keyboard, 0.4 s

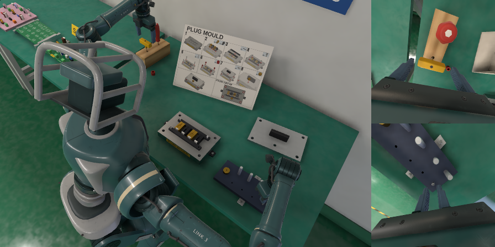R 302 872 351, -1 100 0, 93 1 36, 20. L -186 786 1175, 2 100 2, 78 0 -63, 92. Base. Camera 944, 2 79 61, 100 -2 0

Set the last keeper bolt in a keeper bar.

R> d1 f7 s1
